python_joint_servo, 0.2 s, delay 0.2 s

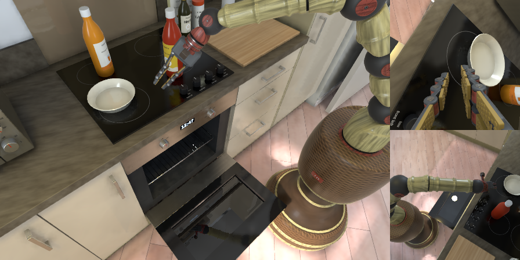R joints 43 31 1 79 31 35 72, 699 -515 785, 63 -19 -76, 49 -65 57, 23. Torso joints 138. Camera 963 164 1394, -32 -53 -78, -86 51 0
arm.servo_j([0.754, 0.549, 0.012, 1.373, 0.536, 0.613, 1.264])
arm.gripper.move(0.023)
torso.move(0.138)

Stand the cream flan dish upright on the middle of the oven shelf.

arm.servo_j([0.670, 0.829, -0.071, 1.024, 0.105, 0.756, 1.531])
